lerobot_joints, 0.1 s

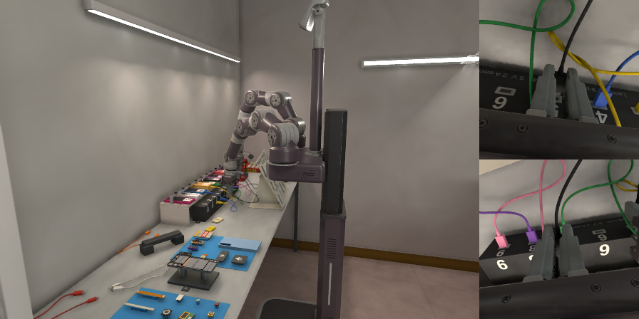R joints 20 29 44 88 0 19 -19, 401 -314 934, 0 0 -100, 1 100 0, 10. L joints -47 70 22 48 -4 37 50, 418 -187 856, 6 -1 -100, 1 100 -1, 14. Torso joints 827. Base. Camera -111 1429 1408, 27 -94 -20, -96 -27 -1
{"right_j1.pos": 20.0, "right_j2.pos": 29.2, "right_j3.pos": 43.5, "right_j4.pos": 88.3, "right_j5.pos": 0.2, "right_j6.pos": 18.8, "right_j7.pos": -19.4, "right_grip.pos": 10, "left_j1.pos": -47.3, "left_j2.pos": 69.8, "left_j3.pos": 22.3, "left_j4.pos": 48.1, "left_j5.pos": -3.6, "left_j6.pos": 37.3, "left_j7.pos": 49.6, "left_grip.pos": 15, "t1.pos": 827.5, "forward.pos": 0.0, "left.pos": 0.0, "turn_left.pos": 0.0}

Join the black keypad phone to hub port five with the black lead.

{"right_j1.pos": 20.0, "right_j2.pos": 29.2, "right_j3.pos": 43.5, "right_j4.pos": 88.3, "right_j5.pos": 0.2, "right_j6.pos": 18.8, "right_j7.pos": -19.4, "right_grip.pos": 0, "left_j1.pos": -47.3, "left_j2.pos": 70.0, "left_j3.pos": 22.1, "left_j4.pos": 47.8, "left_j5.pos": -3.6, "left_j6.pos": 37.5, "left_j7.pos": 49.5, "left_grip.pos": 0, "t1.pos": 827.5, "forward.pos": -0.2, "left.pos": 0.2, "turn_left.pos": 0.0}
